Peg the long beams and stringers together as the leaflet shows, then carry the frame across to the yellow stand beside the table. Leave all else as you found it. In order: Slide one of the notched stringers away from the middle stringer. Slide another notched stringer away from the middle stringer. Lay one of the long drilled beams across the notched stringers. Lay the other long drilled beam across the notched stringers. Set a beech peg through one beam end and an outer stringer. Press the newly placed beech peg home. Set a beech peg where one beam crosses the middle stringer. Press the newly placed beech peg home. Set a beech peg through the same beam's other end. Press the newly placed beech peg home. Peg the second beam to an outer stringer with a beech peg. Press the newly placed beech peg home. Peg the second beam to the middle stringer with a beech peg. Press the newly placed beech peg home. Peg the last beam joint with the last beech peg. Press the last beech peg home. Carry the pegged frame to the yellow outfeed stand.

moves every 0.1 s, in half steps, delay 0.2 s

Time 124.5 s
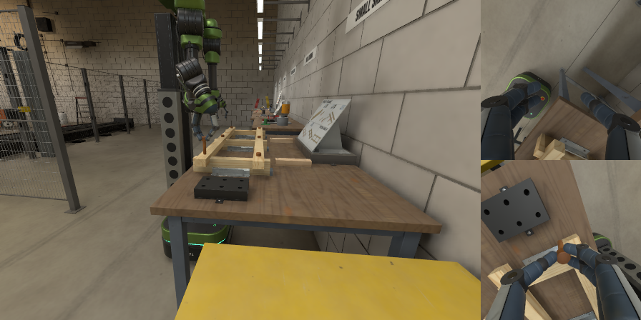C517 R471535439493600502408493539009t500487644i512512646m488516646e442507527 L458541739500600500591500542060t500539646i512462646m488462647e451507649

R489500575
R492500548
R496500524
hold
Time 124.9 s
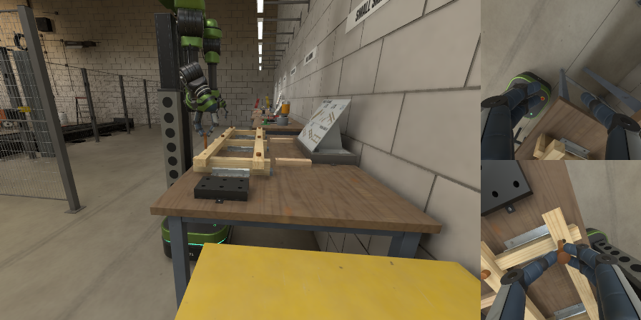C517 R469535456494600502407493537009t500487644i512512646m488516646e439506542 L458542739500600500591500542060t500539646i512462646m488462647e451507649

R499502501
Rt500522489m500477489
hold
hold
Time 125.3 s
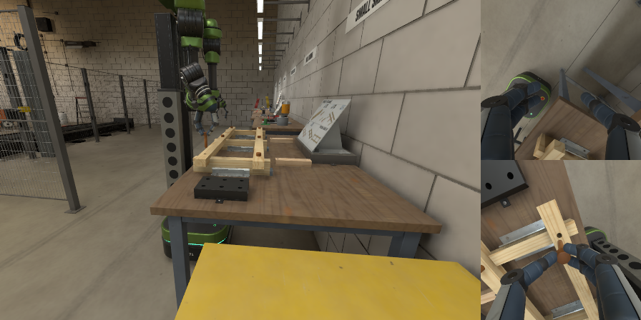C517 R468535458493600503407493537009t500487644i512512646m488516646e439506543 L458541739500600500591500542060t500539646i512462646m488462647e451507649

R499504499
R497508494501500501500
R496518490
R496526487503500503500
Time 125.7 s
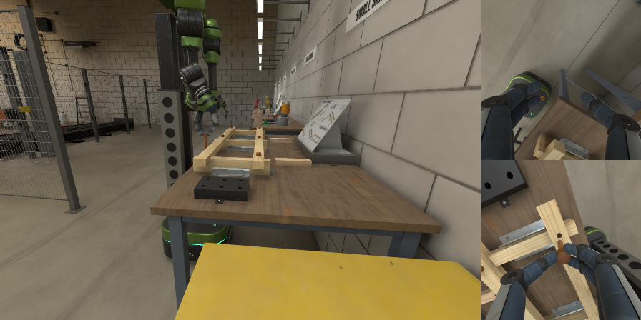C517 R468536458493600503407493537009t500487644i512512646m488516646e439506543 L458541739500600500591500542060t500539646i512462646m488462647e451507649

R496534487504500501500
R497534492
R499528496
R500520497
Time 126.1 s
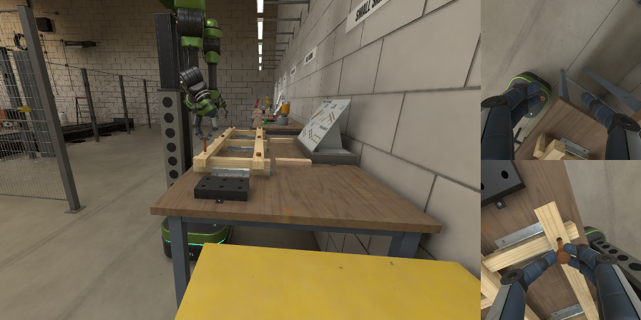C517 R468541456492600505407491537009t500487644i512512646m488516646e440506541 L458541739500600500591500542060t500539646i512462646m488462647e451507649

hold
hold
hold
R500506500
